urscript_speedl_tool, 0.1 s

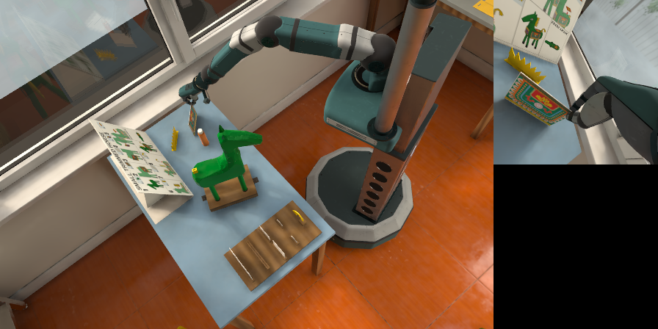R -437 1293 1016, -10 99 10, -98 -11 15, 0, tips 15 40 124, 17 51 125, 6 43 71. Base. Camera 2108, -13 88 47, 99 14 0

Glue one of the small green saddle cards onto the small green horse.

speedl(in_tool([0.015, 0.037, -0.008, -0.04, -0.23, -0.35]), a=5)
rq_move(255)
set_thumb([0.000, 0.000, 0.000])
set_index([0.000, 0.000, 0.000])
set_middle([0.000, 0.000, 0.000])
set_base([0.000, 0.000, 0.00])
